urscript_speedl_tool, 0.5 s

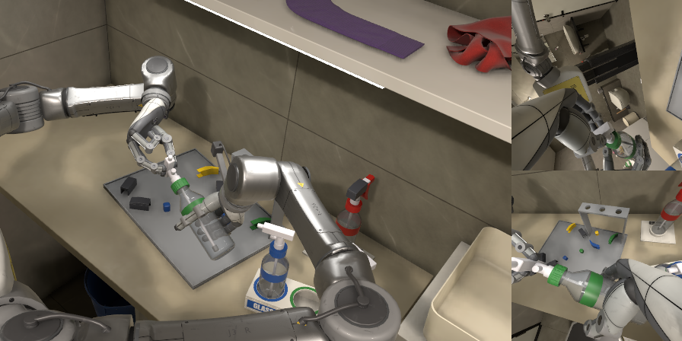R -51 782 774, -76 65 -3, 52 63 58, 60, tips 12 13 134, 25 90 136, 7 89 136, -11 90 131. L -119 719 882, 62 31 -72, 78 -12 62, 10, tips 16 -35 134, 26 -61 135, 7 -62 136, -11 -47 60. Base. Camera 976, 6 63 78, 99 -10 0

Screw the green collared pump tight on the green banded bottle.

speedl(in_tool([0.000, 0.000, 0.000, 0.00, 0.00, 0.00]), a=5) # right
rq_move(106) # right
set_thumb([0.000, 0.000, 0.000]) # right
set_index([0.000, 0.000, 0.000]) # right
set_middle([0.000, 0.000, 0.000]) # right
set_ring([0.000, 0.000, 0.000]) # right
speedl(in_tool([-0.004, 0.004, 0.000, 0.06, 0.04, -1.87]), a=5) # left
rq_move(255) # left
set_thumb([0.000, 0.000, 0.000]) # left
set_index([0.000, 0.000, 0.000]) # left
set_middle([0.000, 0.000, 0.000]) # left
set_ring([0.000, 0.000, 0.000]) # left
set_base([0.000, 0.000, 0.000])
